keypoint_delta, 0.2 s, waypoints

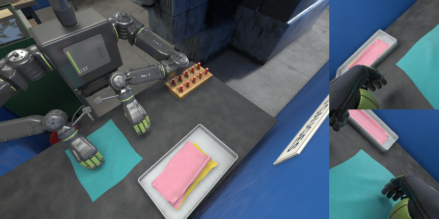R -304 667 215, -1 100 -1, 73 0 -68, 60, tips 15 9 125, 21 85 125, 4 84 125, -12 85 122, -28 87 109. L -136 635 334, 2 100 -2, -57 3 82, 60, tips 15 -9 125, 21 -84 125, 4 -84 125, -12 -85 121, -28 -87 109. Base. Camera 705, -1 83 56, 100 1 0

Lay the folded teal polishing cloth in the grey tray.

R483500484505501493501500502t500500500i500500500m500500500r500500500l500500500 L476504487502500496498500504t500500500i500501500m500500500r500500500l500500500 B500500500
